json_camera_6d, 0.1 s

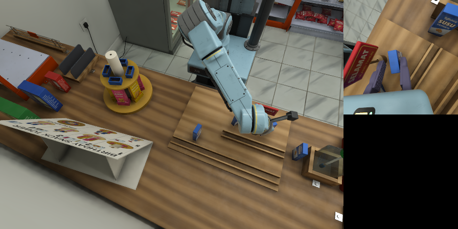R 357 50 720, 65 19 73, 29 83 -48, 34. Base. Camera 1604, -7 -48 -87
{"arm": {"position": [0.357, 0.050, 0.720], "rotation": [0.699, -0.523, -0.488, 0.290, 0.831, -0.475], "gripper": 0.034}, "base": [0.000, 0.000, 0.000]}

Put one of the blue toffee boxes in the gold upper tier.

{"arm": {"position": [0.358, 0.050, 0.722], "rotation": [0.700, -0.523, -0.487, 0.290, 0.831, -0.475], "gripper": 0.034}, "base": [0.000, 0.000, 0.000]}
